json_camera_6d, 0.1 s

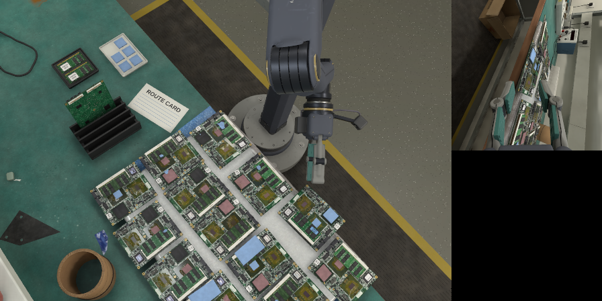R 195 55 932, -4 100 4, 3 4 -100, 40. Camera 925, 4 -37 -93
{"arm": {"position": [0.195, 0.055, 0.932], "rotation": [0.999, 0.038, 0.034, 0.033, 0.037, -0.999], "gripper": 0.040}}

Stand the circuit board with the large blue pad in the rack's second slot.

{"arm": {"position": [0.195, 0.061, 0.933], "rotation": [0.999, 0.038, 0.034, 0.033, 0.038, -0.999], "gripper": 0.040}}
